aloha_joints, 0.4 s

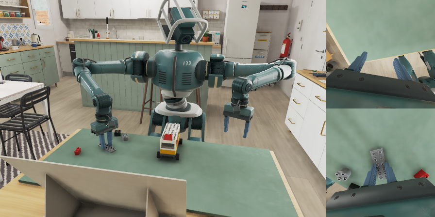R joints 99 50 -114 101 -88 72 -11, 464 -249 31, 0 0 -100, 87 -49 0, 25. L joints 121 73 -123 124 -84 83 23, 359 311 108, -1 1 -100, -44 -90 0, 75. Torso joints 351. Base. Camera 1256 174 546, -91 -19 -36, -21 98 1
[2.111, 1.267, -2.141, 2.169, -1.471, 1.452, 0.400, 0.68, 1.721, 0.870, -1.986, 1.760, -1.530, 1.253, -0.193, 0.22, 0.351, 0.000, 0.000, 0.000]

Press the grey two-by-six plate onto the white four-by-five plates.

[2.109, 1.267, -2.143, 2.169, -1.473, 1.450, 0.400, 0.68, 1.793, 0.848, -1.984, 1.791, -1.480, 1.295, -0.119, 0.12, 0.351, 0.000, 0.000, 0.000]
